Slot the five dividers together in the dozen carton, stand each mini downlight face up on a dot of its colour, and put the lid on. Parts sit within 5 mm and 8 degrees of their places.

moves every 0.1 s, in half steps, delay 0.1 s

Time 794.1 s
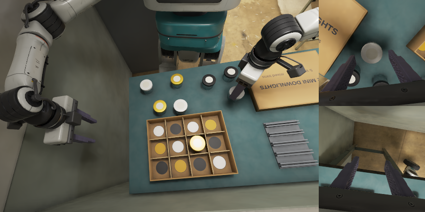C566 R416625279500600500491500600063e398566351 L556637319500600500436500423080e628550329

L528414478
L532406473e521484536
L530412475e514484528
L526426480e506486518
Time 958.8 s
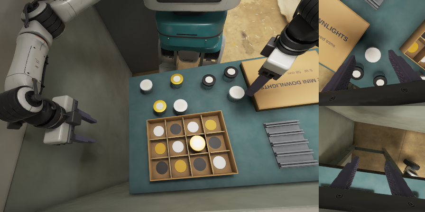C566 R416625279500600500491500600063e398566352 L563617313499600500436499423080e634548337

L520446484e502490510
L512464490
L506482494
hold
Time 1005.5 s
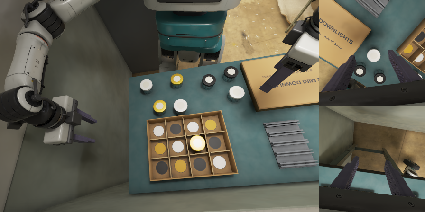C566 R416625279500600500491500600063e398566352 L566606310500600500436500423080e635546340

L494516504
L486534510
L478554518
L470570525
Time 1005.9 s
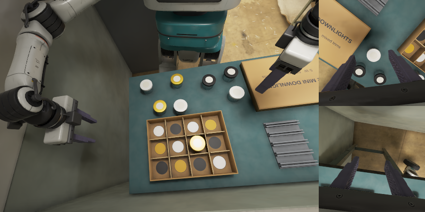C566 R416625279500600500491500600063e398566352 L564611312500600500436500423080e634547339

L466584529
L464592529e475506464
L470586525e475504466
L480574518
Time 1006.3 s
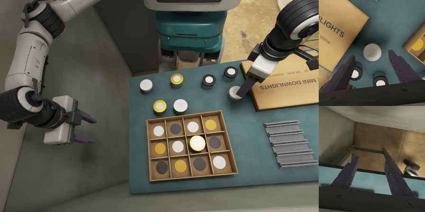C566 R416625279500600500491500600063e398566352 L557630318501600501436501423080e630548333

L488556510
L494538504
L498518500
L500506500
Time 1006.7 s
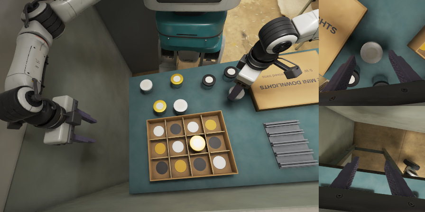C566 R416625279500600500491500600063e398566351 L555641320500600500436501423080e626551327

hold
hold
L504484496
L510466492
L518446486
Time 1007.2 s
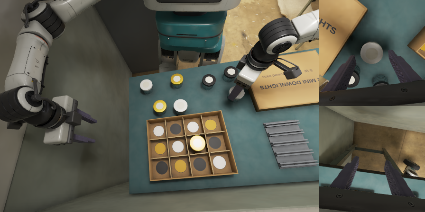C566 R416625279500600500491500600063e398566352 L555640320500600500436500423080e627551328

L524430480
L530414475
L532406473e521482536
L530412475
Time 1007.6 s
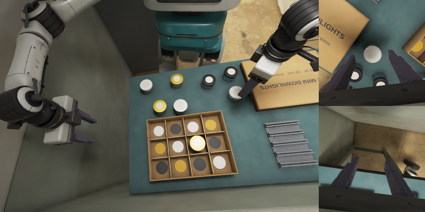C566 R416625279500600500491500600063e398566352 L560625315500600500436500423080e633549335

L526426480
L520446484
L512464488
L506482494
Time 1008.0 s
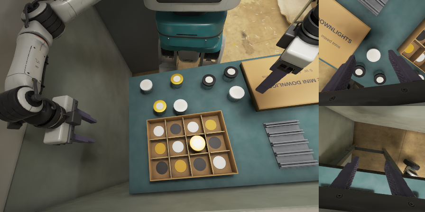C566 R416625279500600500491500600063e398566352 L566608311500600500436500423080e635547340

L502494498
hold
hold
L494516506
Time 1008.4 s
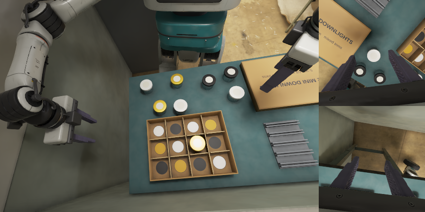C566 R416625279500600500491500600063e398566352 L566606310500600500436500423080e635546340

L486534512498500500500
L476554518
L470570525e486500480
L466584529e480500472
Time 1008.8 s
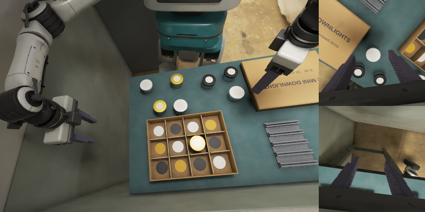C566 R416625279500600500491500600063e398566351 L563615313500600499436500423080e634547338

L464592529e473506462
L470586525
L480574518
L488556510
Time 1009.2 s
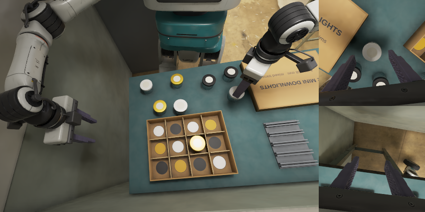C566 R416625279500600500491500600063e398566352 L556634319501600500436500423080e629548331

L494538506
L498520502
L500506500
hold
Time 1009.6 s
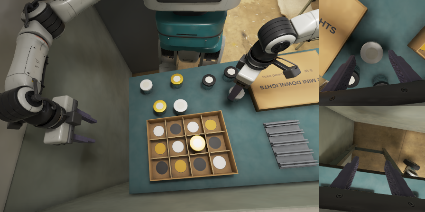C566 R416625279500600500491500600063e398566352 L555641320500600500436500423080e626551327

hold
hold
L504484496
L510468490
L518448486
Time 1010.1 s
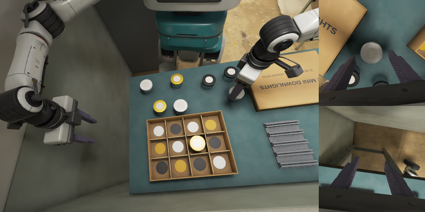C566 R416625279500600500491500600063e398566352 L555638319500600499436500423080e627551328

L524430482e523482536
L530414475
L532404473
L530412477
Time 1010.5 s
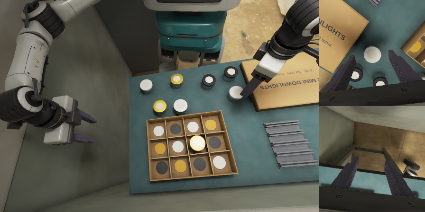C566 R416625279500600500491500600063e398566352 L561622315499600499436499423080e632548335

L526426480
L520446484
L512464490
L506482494
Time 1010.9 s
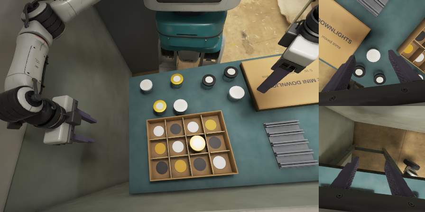C566 R416625279500600500491500600063e398566352 L566607311499600499436499423080e635547340

L502494498
hold
hold
L494516506
L486534512e494496494
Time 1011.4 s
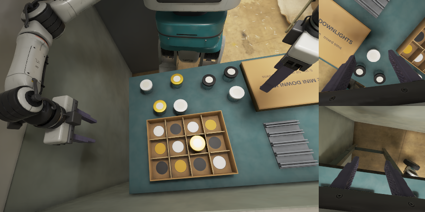C566 R416625279500600500491500600063e398566352 L566606310500600499436500423080e635547340

L476554518
L470570523
L466586529
L466592529
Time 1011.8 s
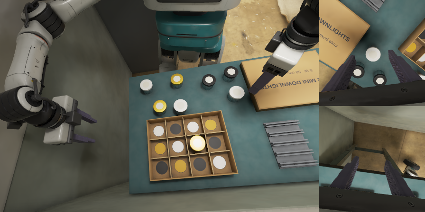C566 R416625279500600500491500600063e398566352 L562617314500600499436500423080e633547337

L470584525e473506464
L478574518
L488556510
L494538504
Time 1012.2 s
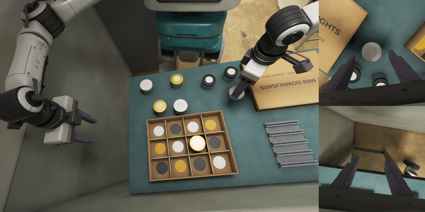C566 R416625279500600500491500600063e398566351 L556636319501600500436500423080e627549329

L498520502
hold
hold
hold
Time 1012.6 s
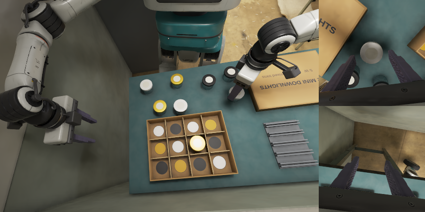C566 R416625279500600500491500600063e398566351 L555641320500600500436500423080e626551327

hold
L506484496
L512468490
L518448486
L524430482
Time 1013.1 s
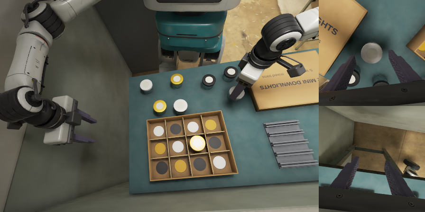C566 R416625279500600500491500600063e398566351 L556637319500600499436499423080e628550329

L528414476e523482538
L532406473502500498500
L530412475
L526424480
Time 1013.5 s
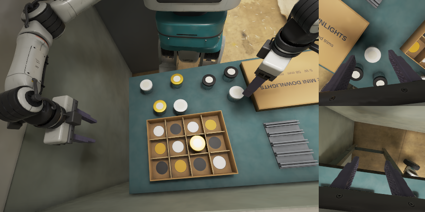C566 R416625279500600500491500600063e398566352 L562619314500600500436500423080e633547337

L518444484
L512464490
L506484496
L502494498
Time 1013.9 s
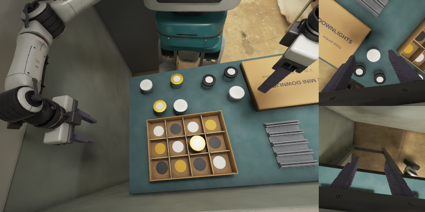C566 R416625279500600500491500600063e398566352 L566606311500600500436500423080e635546340

hold
hold
L494516504
L486534510
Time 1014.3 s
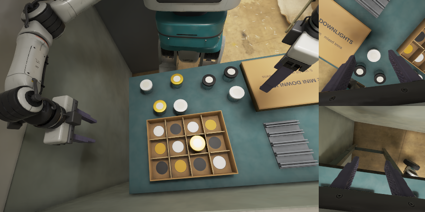C566 R416625279500600500491500600063e398566352 L566606310500600500436500423080e635546340

L478554518e494498490
L470570525
L466584529
L464592529
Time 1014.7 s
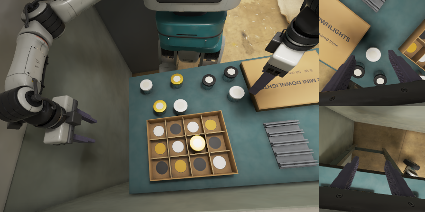C566 R416625279500600500491500600063e398566351 L562617314501600500436501423080e633546337

L470586525500500502500
L480574518
L488556510e488510480
L494540504
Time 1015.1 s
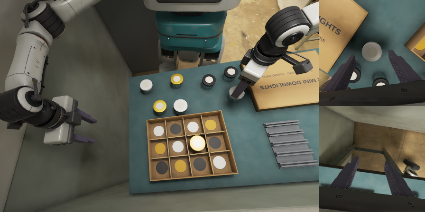C566 R416625279500600500491500600063e398566351 L556635319501600500436501423080e627549329

L498520500
hold
hold
L504484498
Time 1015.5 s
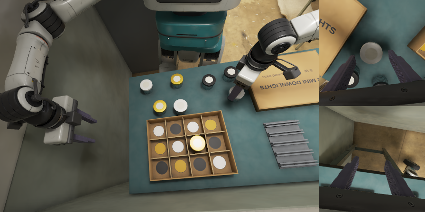C566 R416625279500600500491500600063e398566351 L555641320500600500436500423080e626550327

L510468492
L518446484
L524430480
L530414475
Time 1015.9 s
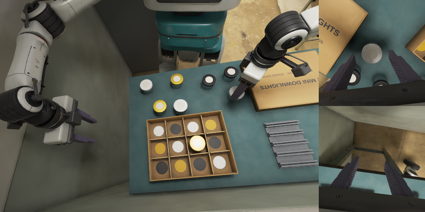C566 R416625279500600500491500600063e398566352 L557634318500600500436500423080e629549331

L532406473e523484538
L530412475e515482530
L526424480
L518444486
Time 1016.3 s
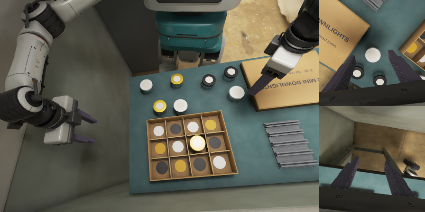C566 R416625279500600500491500600063e398566352 L563615313499600500436500423080e634547339

L512464490
L506482494
hold
hold
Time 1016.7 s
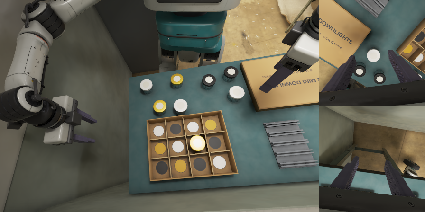C566 R416625279500600500491500600063e398566351 L566606310500600500436500423080e635546341

hold
L494516506
L486534512
L478554518
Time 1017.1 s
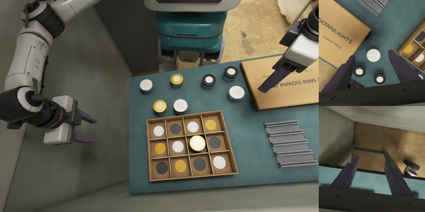C566 R416625279500600500491500600063e398566351 L565608311500600500436500423080e635546340

L470570523
L466584529e482502472
L467592531e477502466
L472586524
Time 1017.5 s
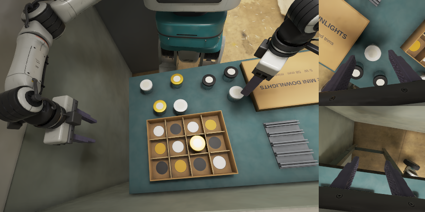C566 R416625279500600500491500600063e398566351 L559624316501600500436501423080e632547335

L478574518
L488556510
L494538504
L498520502
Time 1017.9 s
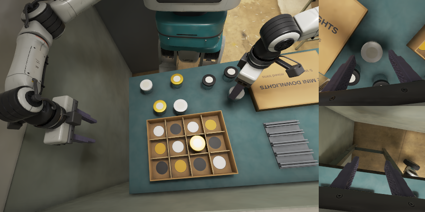C566 R416625279500600500491500600063e398566351 L555639320501600500436501423080e626549328

hold
hold
hold
L506484494
L512466490
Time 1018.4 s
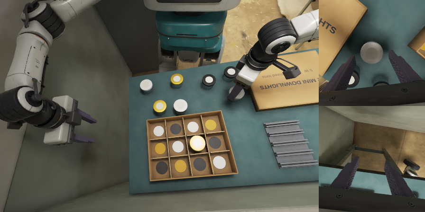C566 R416625279500600500491500600063e398566352 L555641320500600500436500423080e626550327

L516446486
L524430482
L530414475
L532406473
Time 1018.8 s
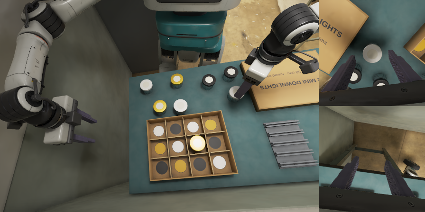C566 R416625279500600500491500600063e398566352 L559630317500600500436500423080e631549333

L528412476
L524424478
L520444484
L514464490
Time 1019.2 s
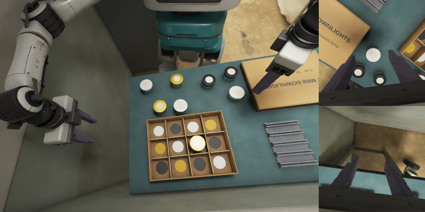C566 R416625279500600500491500600063e398566352 L565611312500600500436500423080e635548339

L506484496
hold
L500500498
hold
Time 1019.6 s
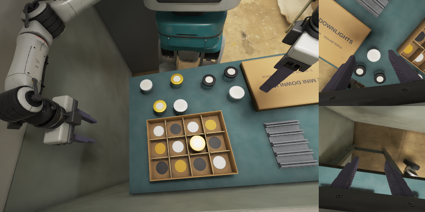C566 R416625279500600500491500600063e398566352 L566606310500600500436500423080e635547340

L500502502
L494514506e502496502
L486532510
L478552516
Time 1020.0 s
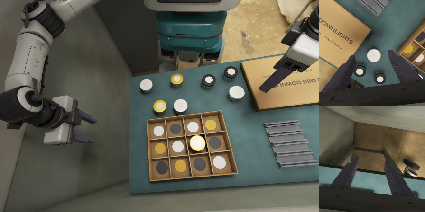C566 R416625279500600500491500600063e398566352 L566607311500600500436500423080e635547340

L470570525
L466586529
L464592529e479504466
L470586525
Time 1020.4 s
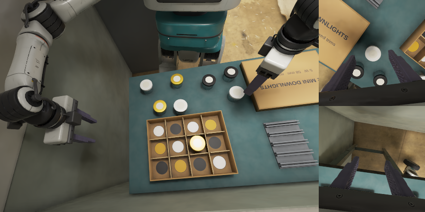C566 R416625279500600500491500600063e398566351 L560622315501600500436501423080e632548335

L478572518
L488556510
L494540504
L498520502
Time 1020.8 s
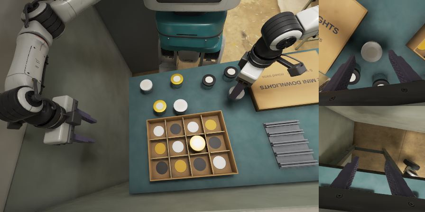C566 R416625279500600500491500600063e398566351 L555638320501600500436501423080e627550328

hold
hold
hold
L504484496
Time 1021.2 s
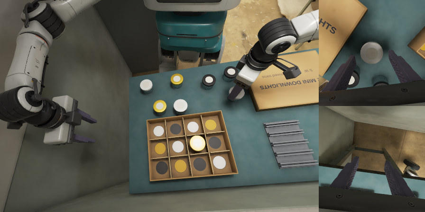C566 R416625279500600500491500600063e398566352 L555641320500600500436500423080e626551327

L510466490
L518446484
L524430480
L530414475e527484540
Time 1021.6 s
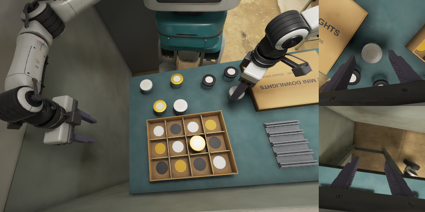C566 R416625279500600500491500600063e398566352 L557634318500600500436500423080e629550331

L532406473e525482538
L530412475e514486528
L526426480e508488518
L518446486
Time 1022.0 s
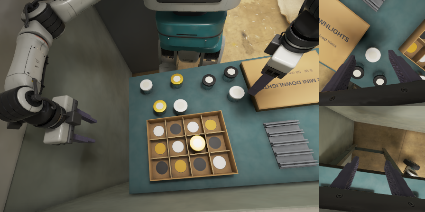C566 R416625279500600500491500600063e398566352 L564615313499600500436500423080e634547339

L512464490
L506482494
hold
L500500500
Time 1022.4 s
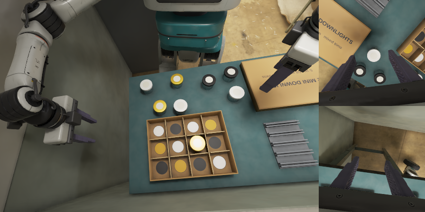C566 R416625279500600500491500600063e398566352 L566606310500600500436500423080e635546340

hold
L500504500
L494516504
L486532512
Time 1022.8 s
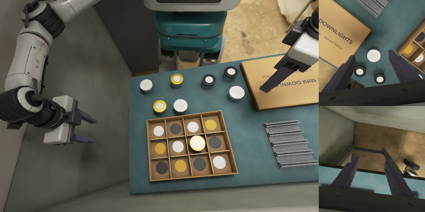C566 R416625279500600500491500600063e398566351 L566606310500600500436500423080e635546340

L478552518
L470570525
L466584529e484504472
L464592529e475504464
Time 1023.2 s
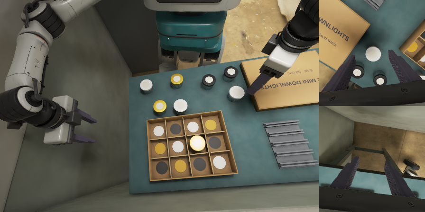C566 R416625279500600500491500600063e398566351 L561619315501600500436501423080e633547337

L470586525498500502500e475510466
L478574518e479514470
L488556510
L494538504
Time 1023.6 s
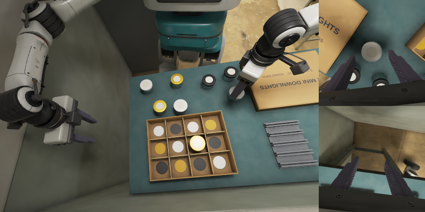C566 R416625279500600500491500600063e398566351 L555637320500600500436500423080e628549329

L498520502
L500506500
hold
hold
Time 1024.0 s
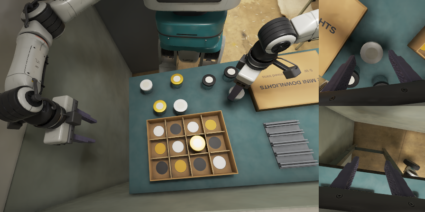C566 R416625279500600500491500600063e398566352 L555641320500600500436500423080e626551327

hold
L504484496
L510466490
L518448486
L524430482
